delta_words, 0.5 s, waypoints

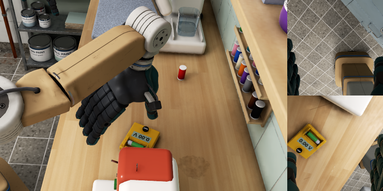R -10 614 539, -17 98 -5, -89 -18 -43, 156, tips 0 -95 181, 43 93 184, 14 93 184, -14 93 184, -43 93 184. L -395 722 1296, 0 100 0, 70 0 -71, 156, tips 0 97 180, 43 -93 183, 14 -93 183, -14 -93 183, -43 -93 183. Camera 782, 5 70 71, 100 -8 0

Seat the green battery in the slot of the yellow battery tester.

done
